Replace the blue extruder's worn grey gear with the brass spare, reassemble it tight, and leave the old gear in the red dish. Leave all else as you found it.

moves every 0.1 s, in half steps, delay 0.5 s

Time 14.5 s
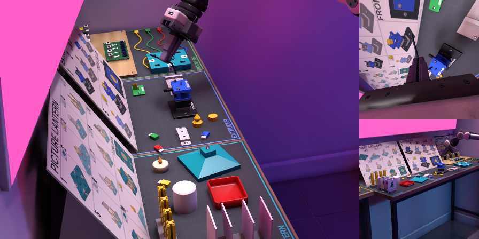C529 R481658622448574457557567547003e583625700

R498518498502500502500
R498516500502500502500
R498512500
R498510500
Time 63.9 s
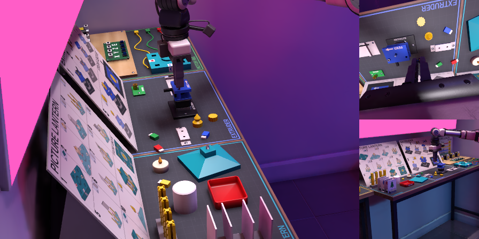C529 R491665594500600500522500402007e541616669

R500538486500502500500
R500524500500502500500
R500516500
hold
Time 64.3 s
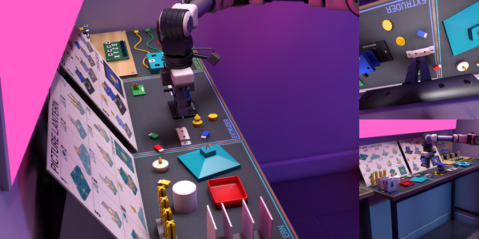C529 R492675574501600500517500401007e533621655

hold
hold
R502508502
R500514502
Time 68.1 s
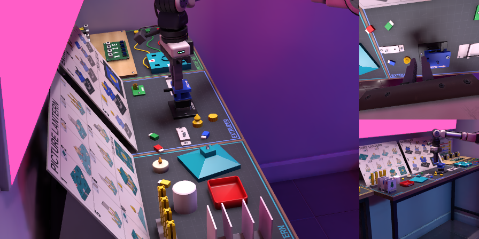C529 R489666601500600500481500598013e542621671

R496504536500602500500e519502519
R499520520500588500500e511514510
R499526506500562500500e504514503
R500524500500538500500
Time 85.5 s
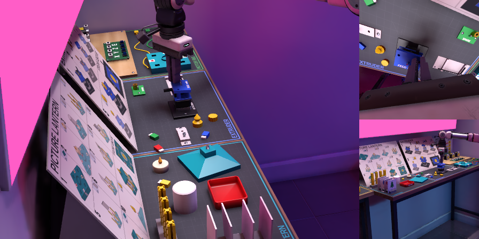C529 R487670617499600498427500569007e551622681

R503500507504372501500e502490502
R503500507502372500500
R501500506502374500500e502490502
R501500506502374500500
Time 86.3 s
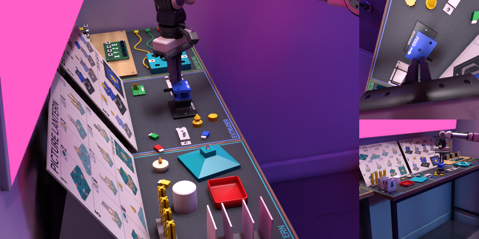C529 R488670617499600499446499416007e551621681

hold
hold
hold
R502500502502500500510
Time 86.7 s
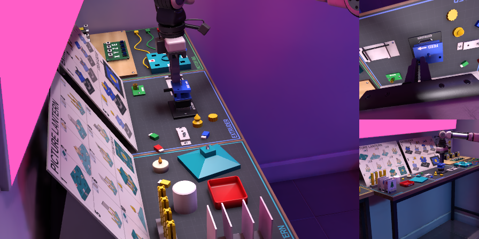C529 R488670618500600499529499404007e552620681

R502500502502500500506
hold
hold
R500500500500526498500
R500500500500572498500e500498500
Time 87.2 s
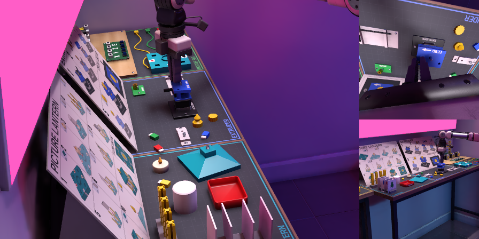C529 R488670618500600499551499414007e552620681

R498500500500610500500
R498500500500624500500e500500500
R500502500500626500500
R500500500500626500500e500500500
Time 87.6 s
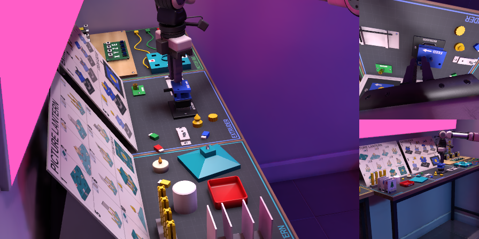C529 R488670618500600500551500414013e552620681

R500500500500628500500
R500500500500628500500e500500500
R500500502500626500500
R500500502500626500500e500500500
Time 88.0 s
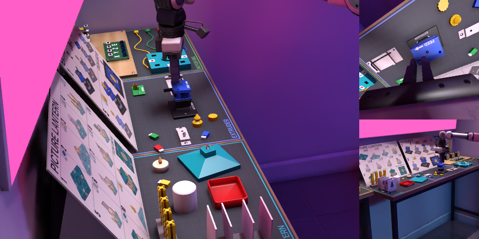C529 R488670618500600500480500402013e551620681

R500500500500626500500
R500500500500628500500e500500500
R500500498498628500500
R500500500498626500500e500502500
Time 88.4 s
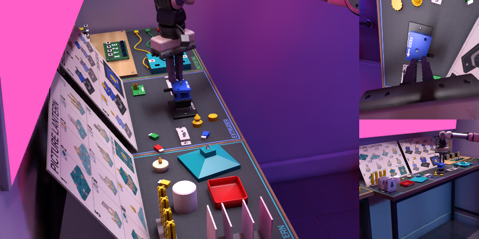C529 R488670618500600500412500453013e551621681

R500500500500626500500
R498500502500626500500e500500500
R498500500500626500500
R500500500498626500500e500500500
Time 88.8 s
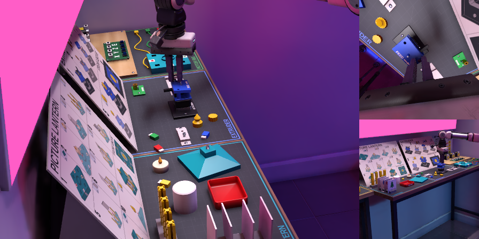C529 R488670618500600500407500537013e551622681

R500500498498628500500
R500500500500628500500e500502500
R500500500500626500500
R500500500500626500500e500502500
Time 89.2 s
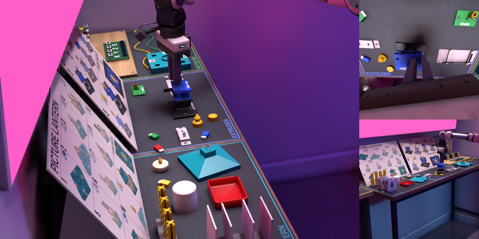C529 R488670618500600500468500595013e551622680

R500500500498626500500
R500500500498628500500e500500500
R500500500500602500500
R500500500500554500500
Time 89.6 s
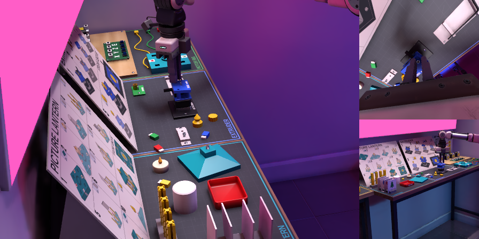C529 R488670618500600500553500585013e551623680

R500500500500516500500
hold
hold
R500500500500498500487
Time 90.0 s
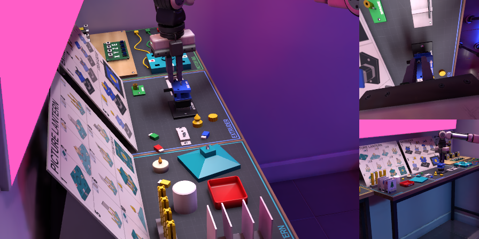C529 R488670618500600500599500515013e551624680

hold
R500500500500500500500
hold
hold
hold
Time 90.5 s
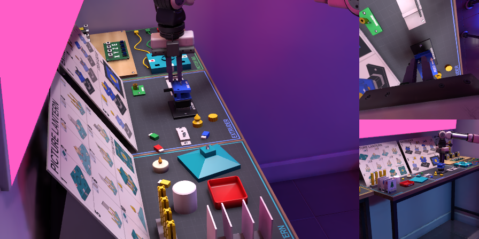C529 R488670618500600500600500501013e551624680

R502500500500492500500
R502500500500452500500
R502500500500406500500e500498500
R502500500500378498500
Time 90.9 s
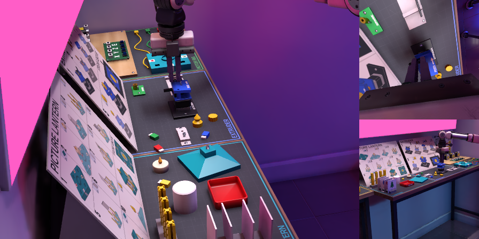C529 R488670618500600500600500501007e551624680

R504500501502372498500e502490502
R504500501502372498500
R504500501502372498500e502492502
R506500501500372498500
R506500503502372498500e502494502
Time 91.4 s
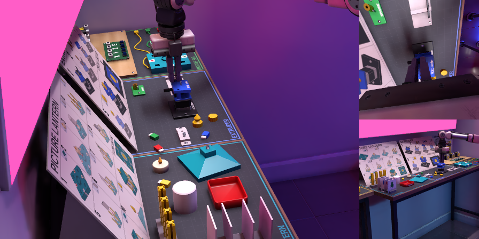C529 R487670618499600500595501531007e551624680

R506500503502372498500
R508500503502372498500e502492502
R507500505502372498500e502492502
R507500505504372499500e502492502
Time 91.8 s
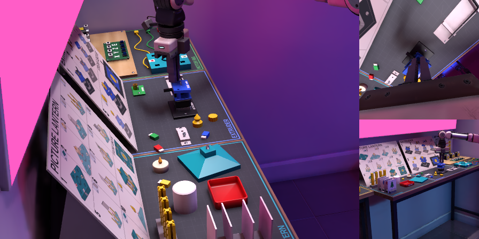C529 R487670618499600500538501593007e551623680

R505500507504372499500e502492502
R505500507504372499500
R505500507502372498500e502494502
R505500507504372499500
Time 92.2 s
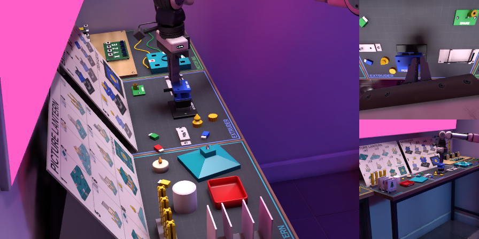C529 R487670617499600499453500588007e551622680

R503500507504372499500e502492502
R503500507504372501500
R503500507502372500500e500494500
R503500507502372500500
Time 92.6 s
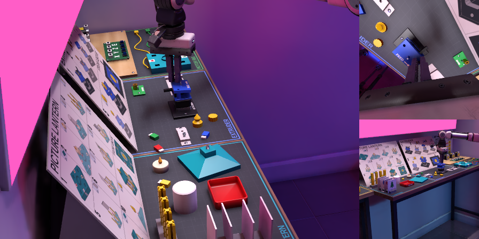C529 R487670617499600499402499521007e551621681

R501500506502372500500e502490502
R501500506502372500500
R501500506504372501500
R501500504504382501500e500498500
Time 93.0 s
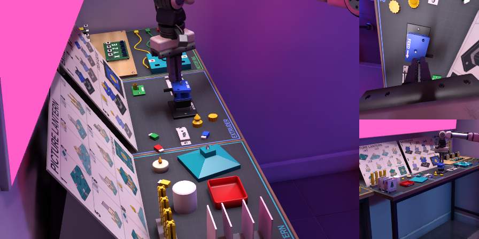C529 R488670617500600499421499438007e551621681

R501500504502422500500
R501500504500466500500
hold
R502500502502498498500
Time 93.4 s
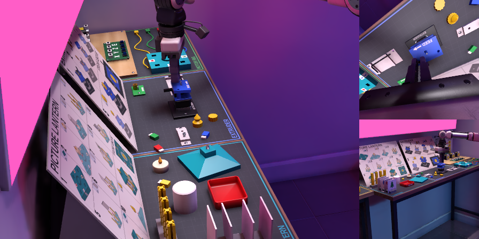C529 R488670617500600499497499400007e552620681

hold
hold
R502500502500500500510
R502500502500500500506
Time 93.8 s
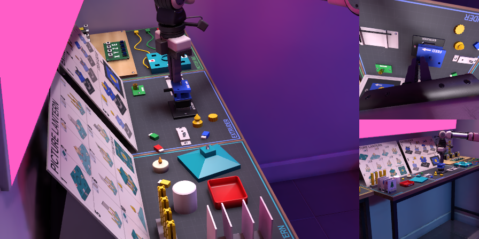C529 R488670618499600499551500414007e552620681

hold
hold
hold
hold
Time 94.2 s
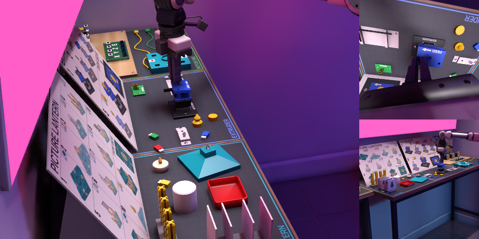C529 R488670618500600500551500414007e551620681

R500500500500526500500
R500500500500572500500e500500500
R500500500500610500500
R500500500500624500500e500500500
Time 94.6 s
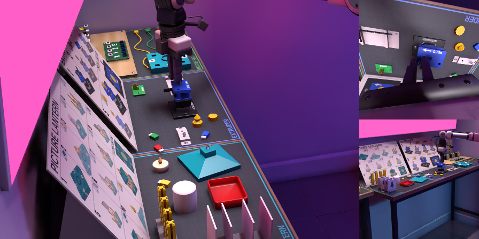C529 R488670618500600500551500414013e552620681

R500500500500626500500e500500500
R500500500500626500500e502496502
R498500500500628500500
R498500502498628500500e500502500
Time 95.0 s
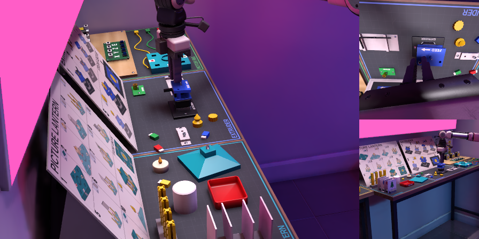C529 R488670618500600500532500405013e552620681

R500500502498626500500
R500500500500626500500e500498500
R500502498500626498500
R500500500500628498500e500500500
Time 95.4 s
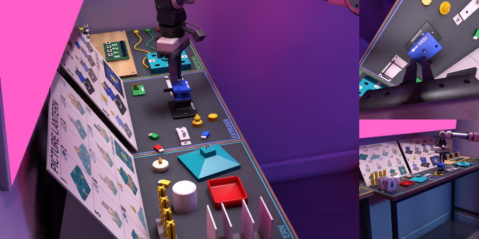C529 R488670618500600500450500414013e551620681

R500500500500628500500
R500498500500626500500e500502500
R500500500500626500500
R500500502500626500500e500502500
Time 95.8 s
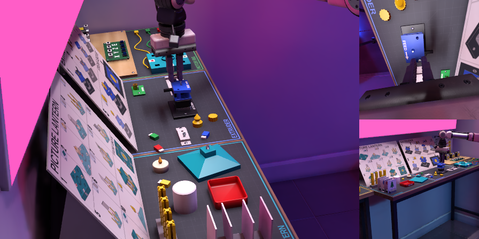C529 R488670618500600500401500483013e552621681

R500500500500626500500
R500502500498626500500e500500500
R500502500498628500500
R498500500500628500500
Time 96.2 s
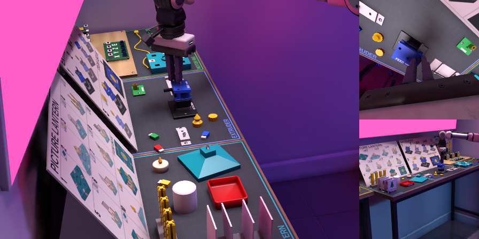C529 R488670618500600500424500565013e551621680

R498500500500626500500e498504498
R500500500500626500500
R500500502500626500500e500500500
R500500500500628500500
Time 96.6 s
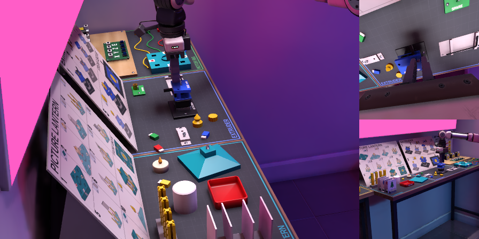C529 R488670618500600500500500600013e551622680

R500500500500602500500
R500500500500554500500
hold
hold
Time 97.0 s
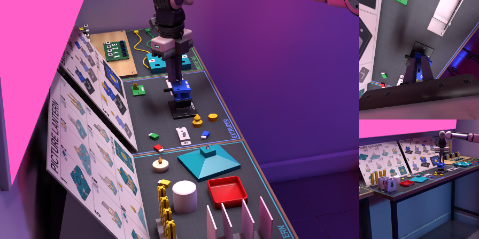C529 R488670618500600500577500564013e551623680

hold
R500500500500500500487
hold
hold
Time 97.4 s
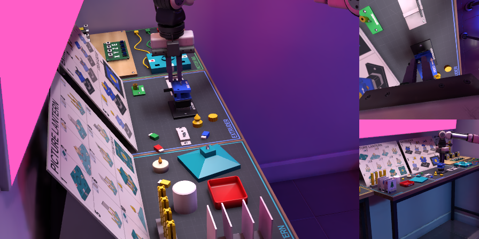C529 R488670618500600500600500502013e551624680

hold
hold
hold
R502500498500476500500e502494502
R502500498500432500500
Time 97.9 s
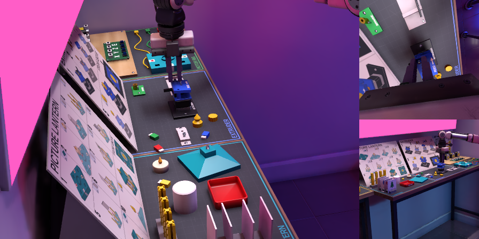C529 R488670618500600500600500501011e551624680

R502500500500396500500e502492502
R502500500500380500500
R504500501500378498500e502492502
R504500501500378498500
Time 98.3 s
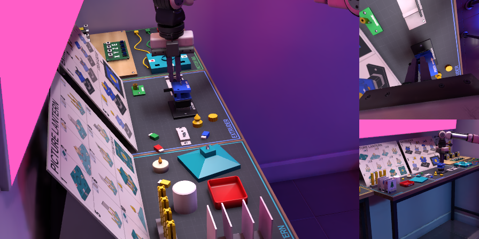C529 R488670618500600500600500501007e551624680

R506500501502380498500e502492502
R506498501502380498500
R506498503502378498500e502492502
R508498503502378498500
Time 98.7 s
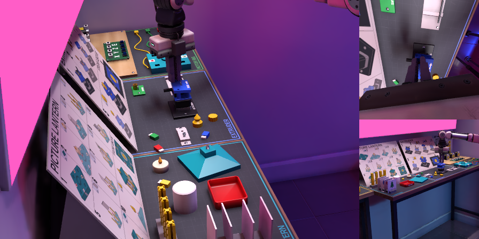C529 R487670618499600500582501557007e551623680

R508498503502378498500e502490502
R507498505502380498500e500494500
R507498505502380498500e502492502
R507498507504380499500e500496500
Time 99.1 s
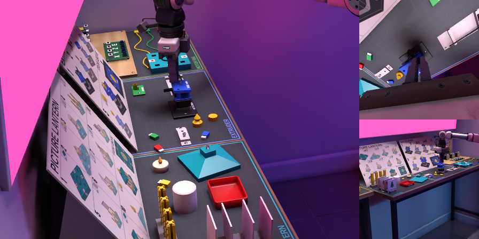C529 R487670618499600499514501599007e551622680

R505498507504378499500e502494502
R505498507504378499500
R505498509504380499500e502494502
R505498509504380499500e502490502
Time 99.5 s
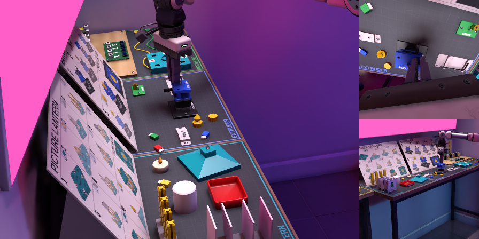C529 R487670617499600499436500577007e551621681

R503498509504380501500e500492500
R503498509504380501500e500494500
R501498508502380500500e500494500
R501498508502380500500e502494502
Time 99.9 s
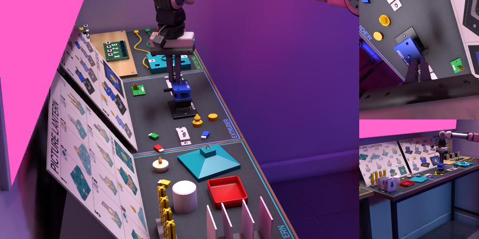C529 R488670617499600498400499505007e551621681

R501498506502378500500e500494500
R501498506504378501500
R501500504502404500500
R499502504502448500500
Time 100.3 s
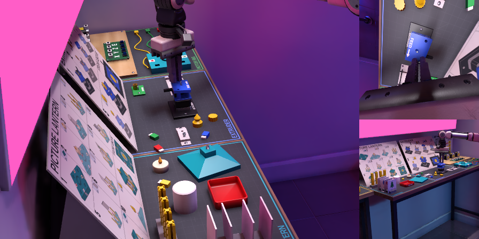C529 R488670617500600499429499430007e551620681

R499500504
hold
hold
R500490502
